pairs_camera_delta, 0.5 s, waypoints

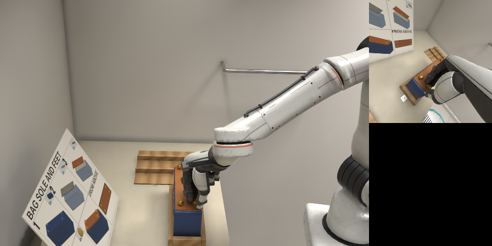R 33 217 1188, -4 89 45, -37 -43 82, 14, tips 20 49 176, 34 82 178, 9 85 177, -14 57 88, -30 57 79. Base. Camera 862, 4 -89 -45

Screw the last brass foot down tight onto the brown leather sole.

position x=+2 y=+1 z=+2 rotation rx=+1.0 ry=-19.2 rz=-9.3 grip=-14 thumb thumb_x=+2 thumb_y=+18 thumb_z=-4 index index_x=-2 index_y=-11 index_z=-2 middle middle_x=+0 middle_y=-9 middle_z=-2 ring ring_x=+0 ring_y=+0 ring_z=+3 little little_x=+0 little_y=-1 little_z=+2 | base forward=+0 left=+0 turn_left=+0.0
